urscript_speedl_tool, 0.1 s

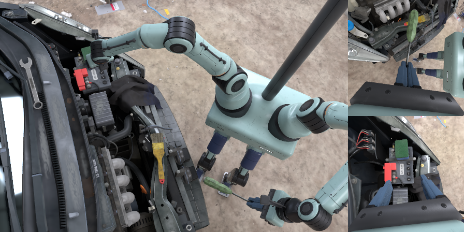R -217 1046 771, -18 89 42, 89 -3 46, 76. L 345 979 197, -42 86 29, 45 -8 89, 5. Camera 1982, 8 89 46, 100 -9 0

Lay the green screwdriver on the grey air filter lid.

speedl(in_tool([-0.185, -0.018, -0.154, 0.01, -0.69, -0.25]), a=5) # right
rq_move(49) # right
speedl(in_tool([0.181, -0.017, 0.066, -0.06, -0.07, 0.12]), a=5) # left
rq_move(255) # left
